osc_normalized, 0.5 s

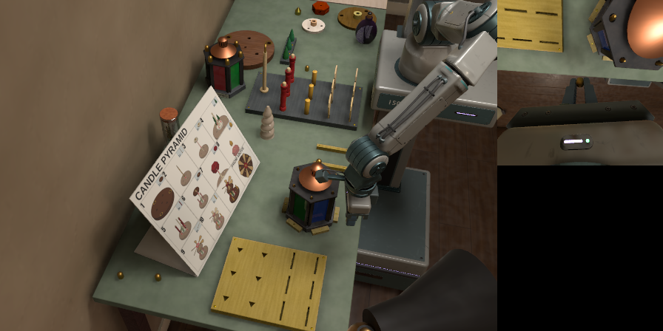R 586 -143 129, 0 -1 -100, -99 -17 0, 14. Base. Camera 1329 -210 1145, -63 -16 -76, -24 97 0

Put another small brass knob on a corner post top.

[-0.526, -0.123, 0.226, 0.002, 0.003, 0.178, 1.00, 0.000, 0.000, 0.000]
